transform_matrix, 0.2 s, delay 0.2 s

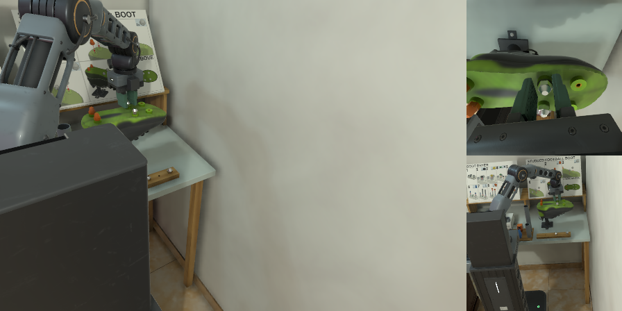R 445 -383 214, -1 -1 -100, 19 -98 0, 25. Base. Camera -442 12 689, 57 -60 -57, -65 -75 14
matrix: 0.982 0.186 -0.005 0.445 0.186 -0.982 -0.005 -0.383 -0.006 0.004 -1.000 0.214; gripper: 0.025
base: 0.000 0.000 0.000

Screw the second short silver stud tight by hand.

matrix: 0.452 0.892 -0.005 0.445 0.892 -0.452 0.000 -0.383 -0.003 -0.004 -1.000 0.214
